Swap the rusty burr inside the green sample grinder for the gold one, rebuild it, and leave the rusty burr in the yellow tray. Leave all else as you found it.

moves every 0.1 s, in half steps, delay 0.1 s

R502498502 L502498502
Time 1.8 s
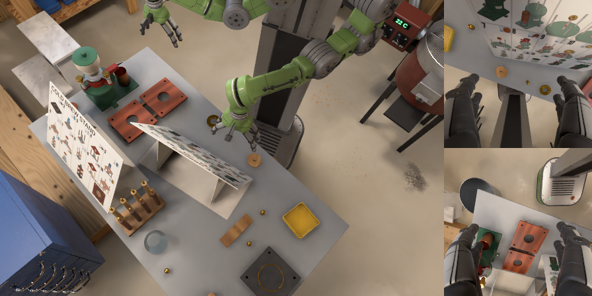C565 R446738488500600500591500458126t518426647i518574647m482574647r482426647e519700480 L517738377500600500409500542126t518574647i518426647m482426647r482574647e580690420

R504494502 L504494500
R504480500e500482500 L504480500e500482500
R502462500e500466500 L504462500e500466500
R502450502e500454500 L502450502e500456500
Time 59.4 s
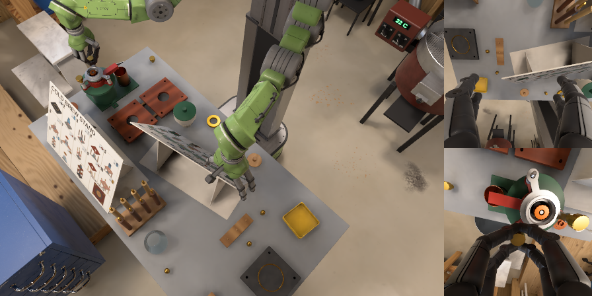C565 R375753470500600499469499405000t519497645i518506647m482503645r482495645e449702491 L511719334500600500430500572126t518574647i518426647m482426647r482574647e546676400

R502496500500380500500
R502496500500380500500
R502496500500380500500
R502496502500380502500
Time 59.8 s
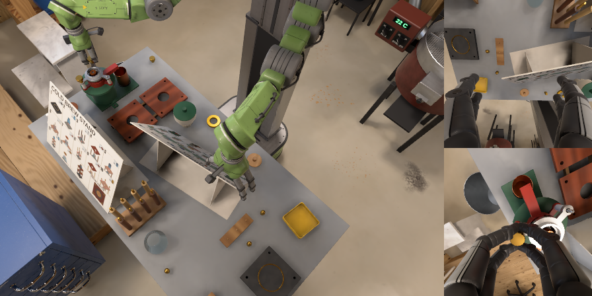C565 R375753470501600499554499416000t519497645i518506647m482503645r482495645e449700490 L511719334500600500430500572126t518574647i518426647m482426647r482574647e546676400

R502496502500382502500
R502496500500382500500
R502496500500380500500
R502496500500380502500
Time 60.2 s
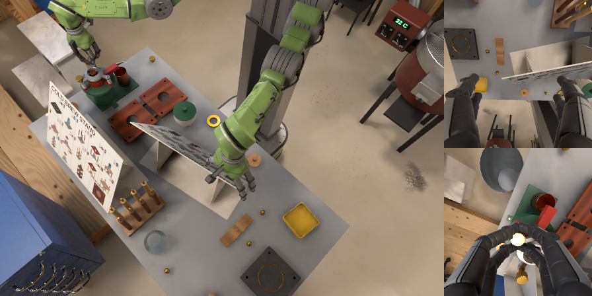C565 R375753470501600500599499488000t519497645i518506647m482504645r482495645e449699491 L511719334500600500430500572126t518574647i518426647m482426647r482574647e546676400

R502496500500380502500
R502496500500380500500
R502496500500380500500
R502496500500380500500
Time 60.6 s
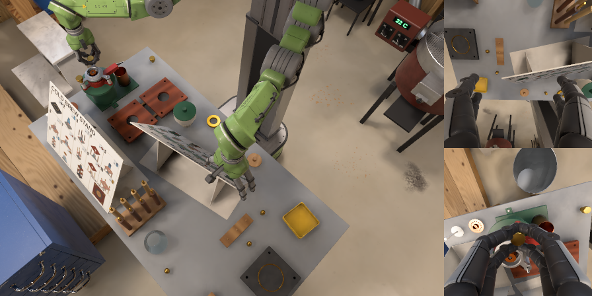C565 R375753470501600500572499570000t519497645i518506647m482504645r482495645e449697490 L511719335500600500430500572126t518574647i518426647m482426647r482574647e546676400

R502496500500380502500
R502496500500382500500
R502496500500382500500
R502496500498380500500
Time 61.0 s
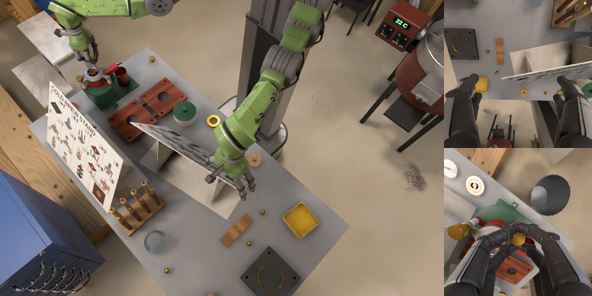C565 R375753470500600501503499600000t519497645i518506647m482504645r482495645e450696490 L511719334500600500430500572126t518574647i518426647m482426647r482574647e546676400

R502496500498380500500
R502496500500390500500t499535472i500450452m500454456
R502496500500436500500t500526482i500459468m500464471r500537472
R502496500500492500500t500505495i500485490m500488492r500513492
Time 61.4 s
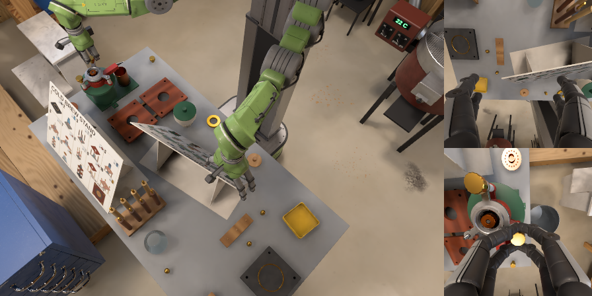C565 R375753470500600500429500571000t519497645i518506647m482504645r482495645e450693491 L511719335500600500430500572126t518574647i518426647m482426647r482574647e546676400

R502496500500552500500t500490501i500506499m500509501r500493501
R502498500500596500500t499489501i500509500m500511501r500490501
R502498500500614500500
R502498500500618500500i500507501
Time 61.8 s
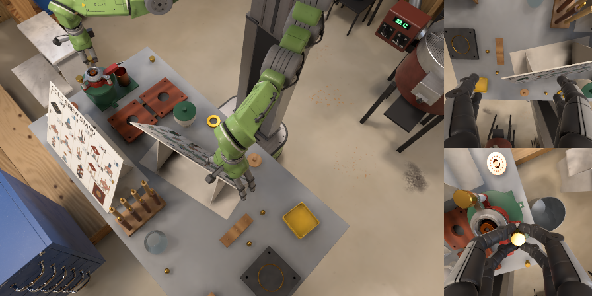C565 R375753470500600500478500597009t518487646i518512646m482513646r482487646e449694490 L511719334500600500430500572126t518574647i518426647m482426647r482574647e546676400

R502500500500618500500
R504500502500618500500i500501500
R502498502502618500500
R502498500500618500500
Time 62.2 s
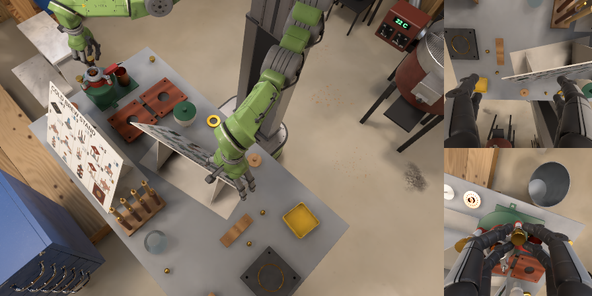C565 R375753470500600500561500580013t518485646i518515647m482515647r482485646e449697490 L511719334500600500430500572126t518574647i518426647m482426647r482574647e546676400

R502498500500618500500
R504498502500618500500
R502498502500618500500
R502500500500620500500
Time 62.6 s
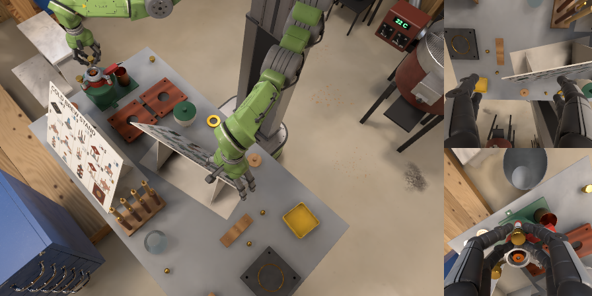C565 R375753470500600500599500515013t518485646i518515647m482515647r482485646e449698491 L511719334500600500430500572126t518574647i518426647m482426647r482574647e546676400

R502498500500620500500
R502498500500618500500
R502498500500618500500
R504498500500618500500
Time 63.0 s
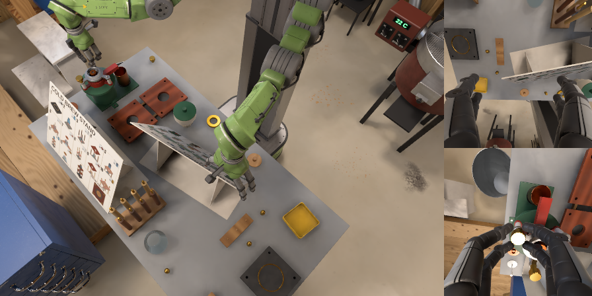C565 R375753470500600500567500425013t518485646i518515647m482515647r482485646e449700491 L511719334500600500430500572126t518574647i518426647m482426647r482574647e546676400

R502498502500618500500
R502498502500618500500
R502498500500618500500
R502498500500618500500
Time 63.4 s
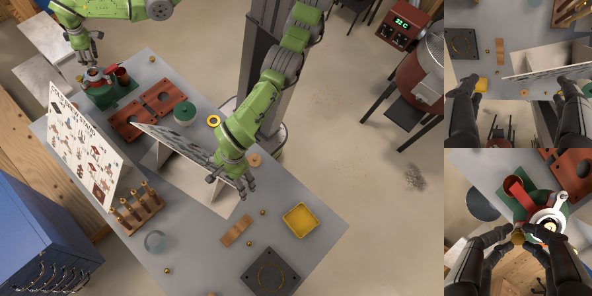C565 R375753470500600500485500401013t518485646i518515647m482515647r482485646e449701490 L511719334500600500430500572126t518574647i518426647m482426647r482574647e546676400

R502498500500618500500
R502498502500618500500t500502500i500497500m500497500r500502500
R502498502500618500500t500505500i500495500m500495500r500505500
R502498500500618502500i500495500
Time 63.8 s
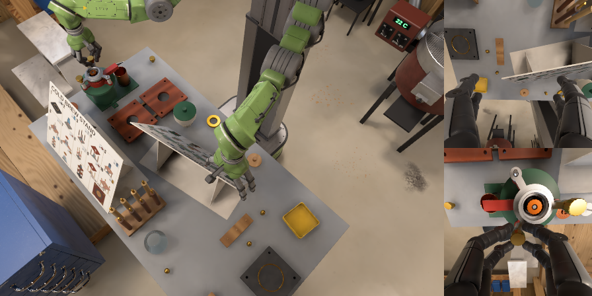C565 R375753470500600500421500439011t518486646i518514647m482514647r482485646e449702490 L511719334500600500430500572126t518574647i518426647m482426647r482574647e546676400

R504500500500618502500t500505500i500495500m500495500r500505500
R504498500498610500500t500505500i500495500m500495500r500505500
R502498502498570500500t500505500i500495500m500495500r500505500
R502498502500526500500t500504500i500495500m500495500r500505500
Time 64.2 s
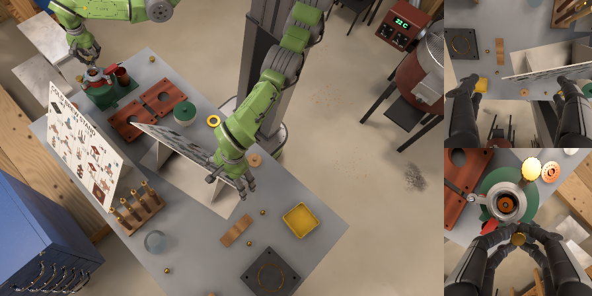C565 R375753470500600500402500518000t518493647i518508647m482508647r482492647e449703490 L511719334500600500430500572126t518574647i518426647m482426647r482574647e546676400

R502498500t500507497i500489495m500489495r500511495
Rt500523486i500467479m500468479r500532480
Rt500535474i500454460m500454460r500545461
Rt500529481i500460470m500461471r500538471
R502498500500474500500t500527482i500461471m500462472r500537472
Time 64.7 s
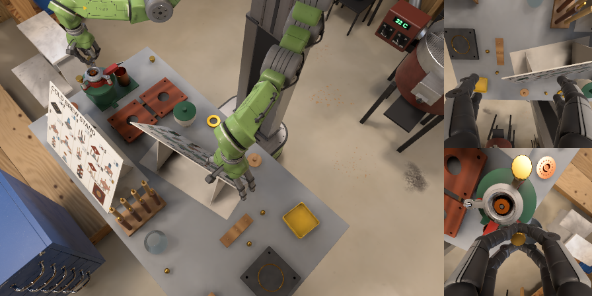C565 R375753470500600500402500520000t518496645i518505646m482505645r482495645e449702490 L511719335500600500430500572126t518574647i518426647m482426647r482574647e546676400

R502496500500426500500r500537473
R502496500500392500500
R502498500500382500500t500529481i500459468m500460470r500539470
R502498500500382500500t500532477i500456462m500457464r500543464
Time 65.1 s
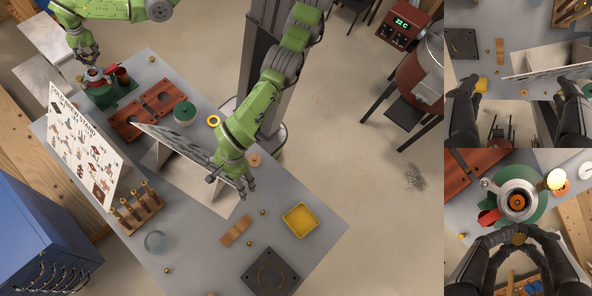C565 R375753470500600500411500454000t519496646i518505646m482504646r482495645e449702490 L511719334500600500430500572126t518574647i518426647m482426647r482574647e546676400

R502498500500382500500t500534473i500453456m500454458r500546458
R502498500500380500500t499536471i500451453m500453455r500547455
R502498500500380500500t499535472r500547456
R502498500500380500500
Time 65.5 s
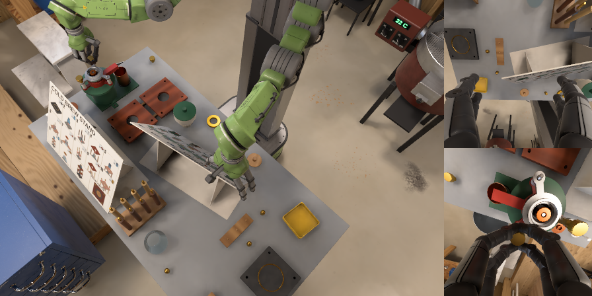C565 R375753470500600500479500402000t519497645i518505646m482504645r482495645e449701490 L511719334500600500430500572126t518574647i518426647m482426647r482574647e546676400

R502498500500380500500t500535472
R502498500500380500500
R502498500500380500500
R502498500500380500500
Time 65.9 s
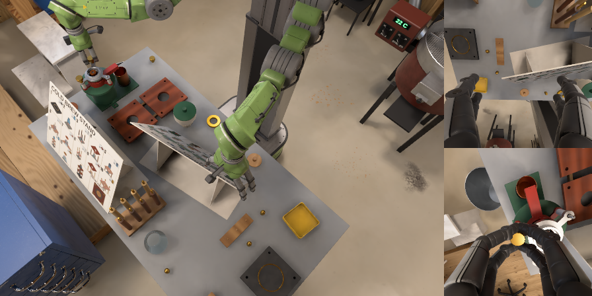C565 R375753470500600500563500422000t519497645i518505646m482504645r482495645e449700490 L511719334500600500430500572126t518574647i518426647m482426647r482574647e546676400

R502498502500380500500
R502498500500380500500
R502498500500382500500
R502498500500382500500
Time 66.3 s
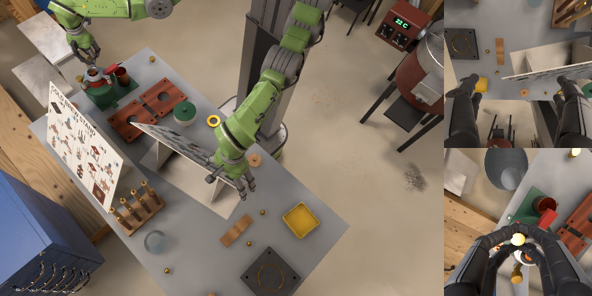C565 R375753470501600500600499499000t519497645i518505646m482504645r482495645e449698490 L511719334500600500430500572126t518574647i518426647m482426647r482574647e546676400

R502498500500380500500
R502498500500380500500
R502498500500380500500
R502498500500380500500
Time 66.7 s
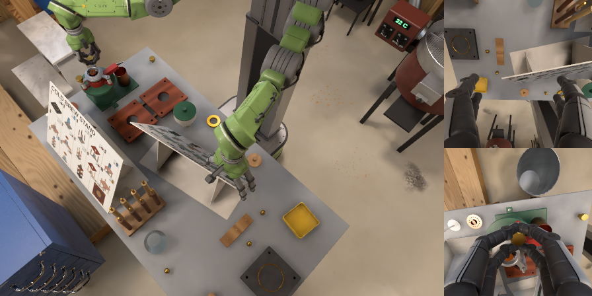C565 R375753470501600500572499570000t519497645i518505646m482504645r482495645e449697490 L511719335500600500430500572126t518574647i518426647m482426647r482574647e546676400

R502498500498380500500
R502498500498380500500
R502498500500382502500
R502498500500382502500
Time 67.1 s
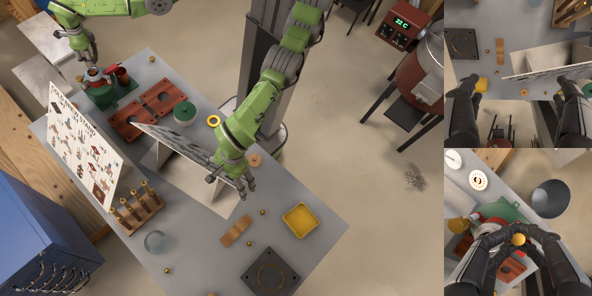C565 R375753470500600500491500600000t519497645i518505646m482504645r482495645e449695490 L511719335500600500430500572126t518574647i518426647m482426647r482574647e546676400

R502498500500380500500
R502498500500408500500t499532476i500454459m500456461r500544461
R502498500500462500500t499516489i500472481m500474482r500526482
R502498500500524500500t500496499i500499497m500500498r500500498
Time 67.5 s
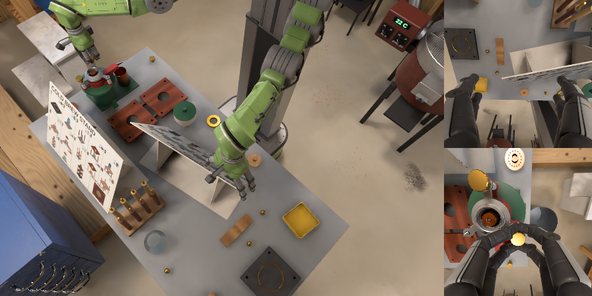C565 R375753470500600500427499569000t519497645i518505646m482504645r482495645e450693491 L511719334500600500430500572126t518574647i518426647m482426647r482574647e546676400

R502498500500578500500t500489501i500509500m500511501r500490501
R502498500500608500500t500490502i500510501
R502498500500618500500
R502500502500618500500
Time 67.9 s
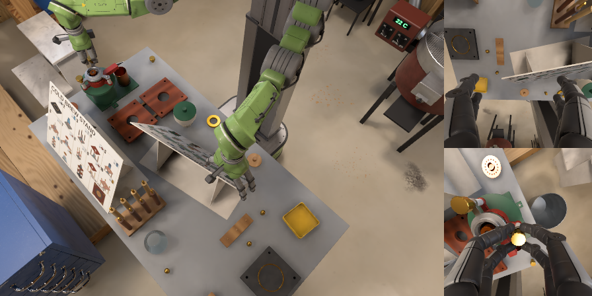C565 R375753470500600500478500597009t519487646i518512646m482513646r482488646e450694490 L511719334500600500430500572126t518574647i518426647m482426647r482574647e546676400

R502498502500618502500
R502498502500618500500
R502498500500618500500
R502498500500618500500
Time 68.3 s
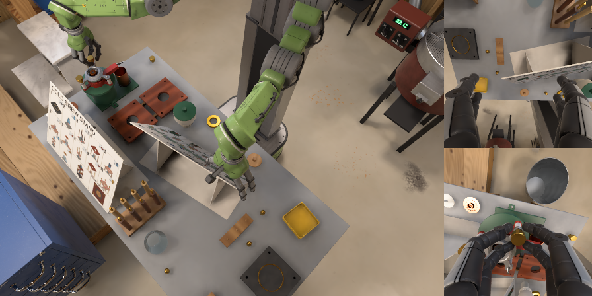C565 R375753470500600500561500580014t519485647i518515647m482515646r482486646e449696490 L511719334500600500430500572126t518574647i518426647m482426647r482574647e546676400

R504500500500618500500
R502498502500618500500
R502498502500620500500
R502498500500620500500
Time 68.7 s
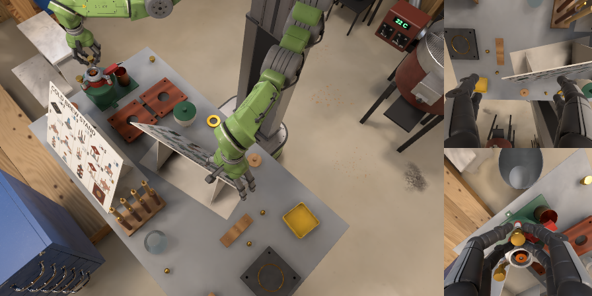C565 R375753470500600500600500493014t519485647i518515647m482515646r482486646e449698491 L511719334500600500430500572126t518574647i518426647m482426647r482574647e546676400

R502500500500618500500
R502498500500618500500
R502498500500618500500
R502498500500618500500
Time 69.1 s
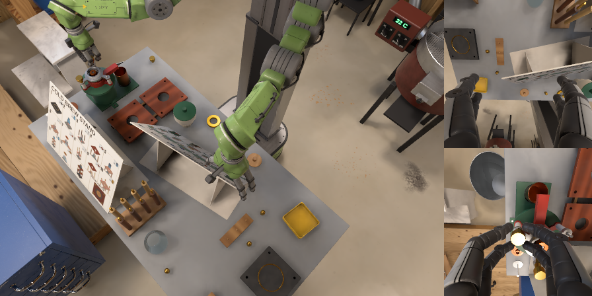C565 R375753470500600500567500425014t519485647i518515647m482515646r482486646e449700491 L511719334500600500430500572126t518574647i518426647m482426647r482574647e546676400

R502498500500618500500
R502498502500618500500
R504498502500618500500
R502498500500618500500
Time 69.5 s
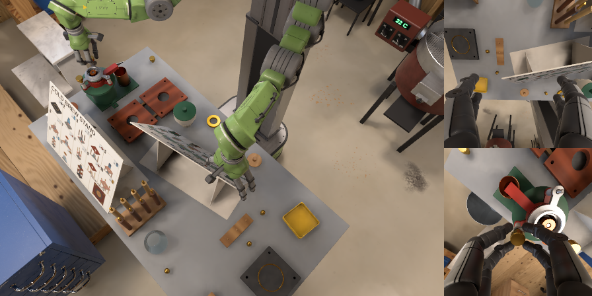C565 R375753470500600500485500401014t519485647i518515647m482515646r482486646e449701490 L511719334500600500430500572126t518574647i518426647m482426647r482574647e546676400

R502498500500618500500
R502498502500618500500t500506500i500495500m500495500r500504500
R502498502500618500500
R502498500500618500500t500506500i500495500r500504500
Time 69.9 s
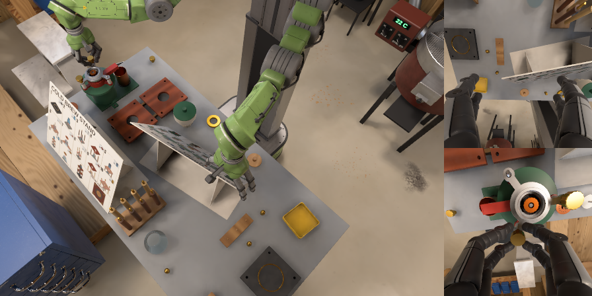C565 R375753470500600500415500448009t519488647i518513647m482514647r482487646e449702490 L511719334500600500430500572126t518574647i518426647m482426647r482574647e546676400

R502498500500618502500t500506500i500495500m500495500r500504500
R504498500500592502500t500505500i500495500m500495500r500504500
R502498500500546500500i500495500m500495500r500504500
Ri500496500m500495500r500505500
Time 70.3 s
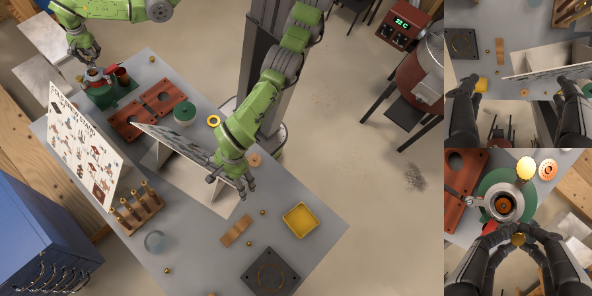C565 R375753470500600500402500519000t519494647i518508647m482508647r482491646e449702490 L511719334500600500430500572126t518574647i518426647m482426647r482574647e546676400

Rt500509496i500488495m500489495r500510496
Rt500524486i500469480m500469480r500530481
Rt500529481i500462472m500463472r500537473
Rt499529480i500460470m500462471r500538472
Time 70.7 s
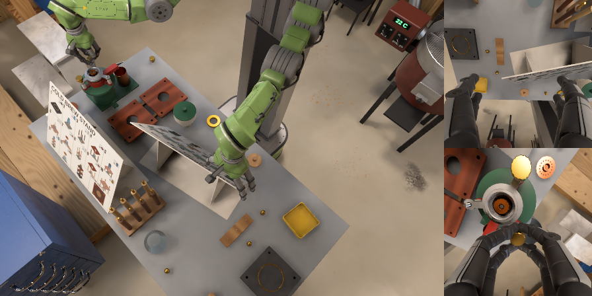C565 R375753470500600500402500520000t519496647i518506647m482505646r482495646e449702490 L511719335500600500430500572126t518574647i518426647m482426647r482574647e546676400

Rt499529480i500460469m500462471r500538472
Rt499529480i500459468m500461470r500538471
R502498500t500529479r500539470
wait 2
R502498498500452500500t499530479i500457466m500460468r500540469
R502498498500402500500t499531478i500457465m500459467r500540468
R502498500500382500500t499532476i500455461m500457463r500542464
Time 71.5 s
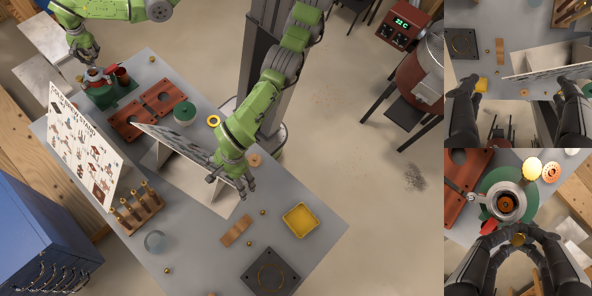C565 R375753470500600500400500497000t519497646i518506646m482504645r482495645e449702490 L511719335500600500430500572126t518574647i518426647m482426647r482574647e546676400

R504498500500380500500t499535472i500452455m500454458r500546459
R504498500500380500500t499536471i500451453m500454456r500546457
R502498500500380500500
R502498500500380500500
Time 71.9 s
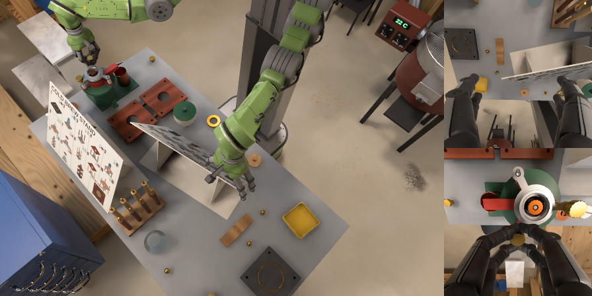C565 R375753470500600500449500414000t519497646i518506646m482504645r482495645e449701490 L511719334500600500430500572126t518574647i518426647m482426647r482574647e546676400

R502498500500380500500
R502498500500380500500
R502498500500380500500
R502498500500380500500
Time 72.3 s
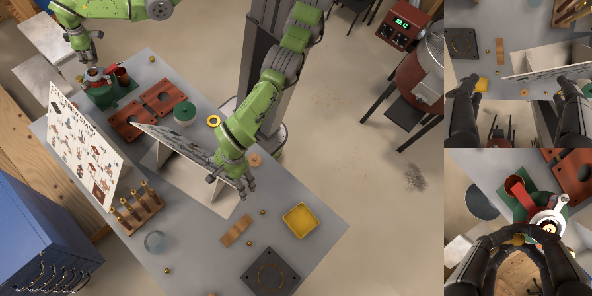C565 R375753470500600500534500406000t519497646i518506646m482504645r482495645e449700490 L511719334500600500430500572126t518574647i518426647m482426647r482574647e546676400

R502498500500380500500
R502498500500380500500
R500498500500382500500
R500498500500382500500
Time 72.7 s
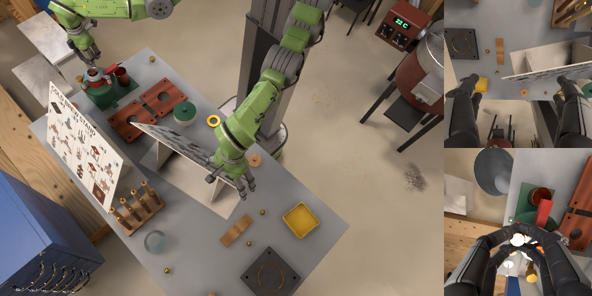C565 R375753470500600500590500457000t519497646i518506646m482504645r482495645e449699490 L511719335500600500430500572126t518574647i518426647m482426647r482574647e546676400

R500498500500380500500
R500498500500380502500
R502498500500380502500e502498500
R502498500500380500500
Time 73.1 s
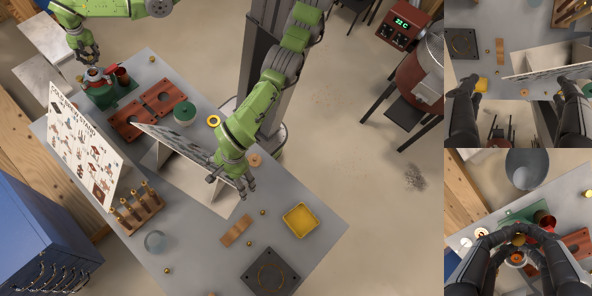C565 R375753470500600500585500552000t519498645i518506646m482504645r482495645e449697490 L511719335500600500430500572126t518574647i518426647m482426647r482574647e546676400

R500498500500380500500
R500498500500380500500
R502496500500380500500
R502498500500380500500
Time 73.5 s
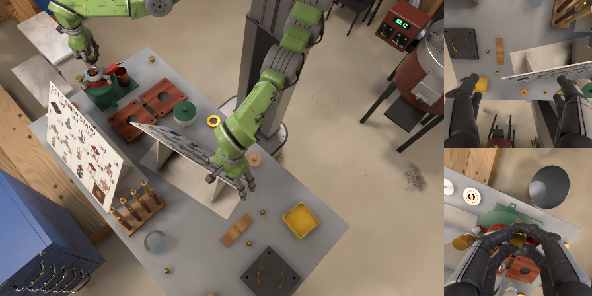C565 R375753470500600501525499597000t519498645i518506646m482504645r482495645e449696490 L511719334500600500430500572126t518574647i518426647m482426647r482574647e546676400

R502498500498380500500
R502496500498380500500
R502498500500390500500t500535472i500451454m500454457r500546458
R502498498500436500500t500526481i500460469m500464471r500537472
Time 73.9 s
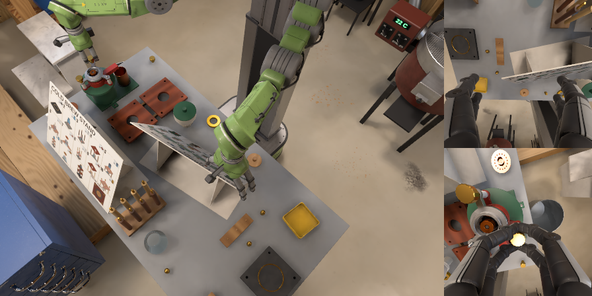C565 R375753470500600500441500581000t519498645i518506646m482504645r482495645e450694491 L511719335500600500430500572126t518574647i518426647m482426647r482574647e546676400

R502498498500492500500t500505495i500485491m500488492r500513492
R502498500500552500500t499490501i500506500m500508501r500493501
R502498500500596500500t499489501i500509500m500511501r500490501
R502498500500616502500
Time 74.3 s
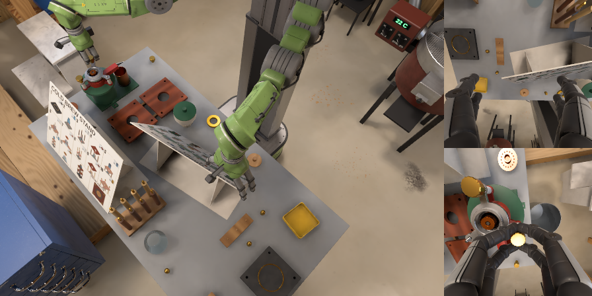C565 R375753470500600500447500585000t519492645i518507645m482507645r482493645e449693490 L511719335500600500430500572126t518574647i518426647m482426647r482574647e546676400

R502498500500620502500t500495501i500508501m500507501
R502498500500618500500i500503501m500502501
R502498502500618500500
R502498502500618500500
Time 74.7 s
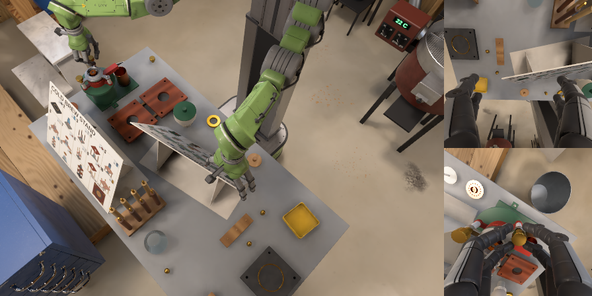C565 R375753470500600500542500591014t518485647i518516647m482515647r482485646e449696490 L511719334500600500430500572126t518574647i518426647m482426647r482574647e546676400

R502498502500618500500
R502498500500618500500
R502500500500618500500
R502498500500618500500
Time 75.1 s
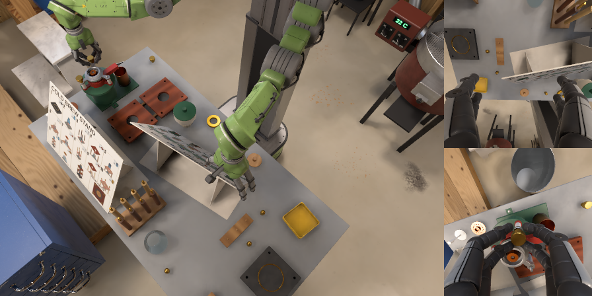C565 R375752470500600500593500536014t518485647i518515647m482515647r482485646e449697490 L511719334500600500430500572126t518574647i518426647m482426647r482574647e546676400

R504498500500620500500
R504498502500618500500
R502498502500618500500
R500498500500618500500
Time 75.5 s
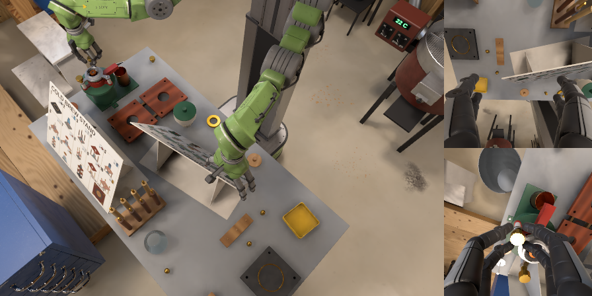C565 R375752470500600500581500442014t518485647i518515647m482515647r482485646e449700491 L511719334500600500430500572126t518574647i518426647m482426647r482574647e546676400

R502498500500618500500
R502498500500618500500
R502498500500618500500
R504500500500618500500
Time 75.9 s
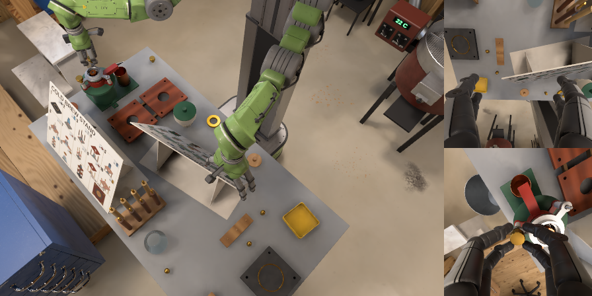C565 R375753470500600500507500400014t518485647i518515647m482515647r482485646e449701490 L511719334500600500430500572126t518574647i518426647m482426647r482574647e546676400

R502498502500618500500
R502498502500620500500
R502498502500618500500t500503500i500496500m500497500r500502501
R502498500500618500500t500505500i500494500m500494500r500504501
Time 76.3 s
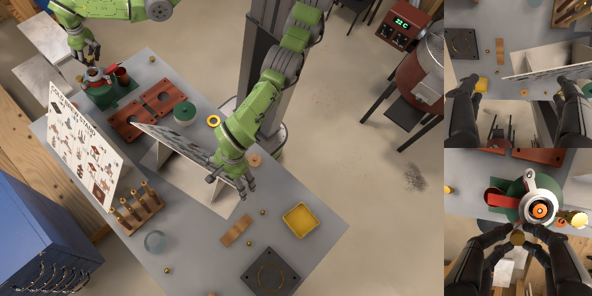C565 R375753470500600500436500423014t518485647i518515647m482515647r482485646e449701490 L511719334500600500430500572126t518574647i518426647m482426647r482574647e546676400

R502498500500618502500t500505500r500504500
R504498500500618502500t500505500i500494500m500494500r500506500
R504498500500610500500t500505500i500494500m500494500r500506500
R502498500500570500500t500505500i500494500m500494500r500506500
